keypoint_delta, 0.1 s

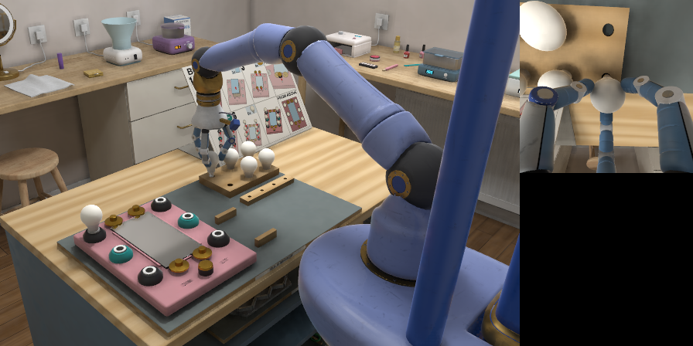R -121 608 1262, 1 100 -1, -95 1 -32, 39, tips 0 -26 147, 25 14 146, -24 14 146. Base. Camera 696, 0 46 89, 100 -1 0

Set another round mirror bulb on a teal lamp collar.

R499478495484501498514500504t500506498i493496498m507496498 B500500500
